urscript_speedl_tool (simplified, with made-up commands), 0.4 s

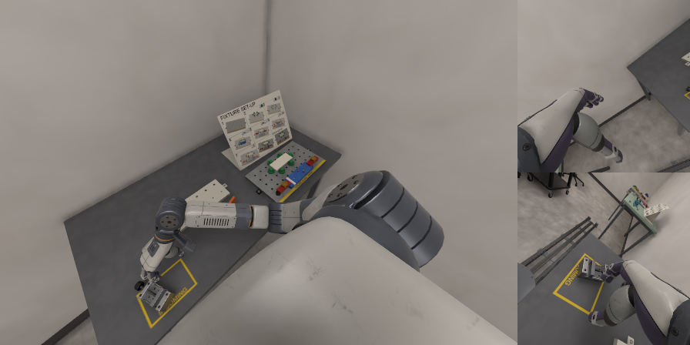R -291 623 130, 2 100 0, -69 1 -72, 68, tips 15 5 125, 24 88 126, 6 89 125, -10 40 66, -22 39 59. L -561 236 -238, 0 100 0, 71 0 -71, 96, tips 15 12 123, 21 -106 124, 4 -106 125, -13 -107 122, -28 -104 102. Base. Head -45 50. Camera 721, 0 77 64, 100 0 0

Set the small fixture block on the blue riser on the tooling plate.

right: speedl(in_tool([0.012, 0.163, 0.019, 0.01, -0.02, -0.69]), a=5)
right: rq_move(75)
right: set_thumb([0.000, 0.000, 0.000])
right: set_index([0.000, 0.000, 0.000])
right: set_middle([0.000, 0.000, 0.000])
right: set_ring([0.000, 0.000, 0.000])
right: set_little([0.000, 0.000, 0.000])
left: speedl(in_tool([0.000, 0.000, 0.000, 0.00, 0.00, 0.00]), a=5)
left: rq_move(0)
left: set_thumb([0.000, 0.000, 0.000])
left: set_index([0.000, 0.000, 0.000])
left: set_middle([0.000, 0.000, 0.000])
left: set_ring([0.000, 0.000, 0.000])
left: set_little([0.000, 0.000, 0.000])
set_base([0.000, 0.000, 0.000])
set_head([0.00, 0.00])
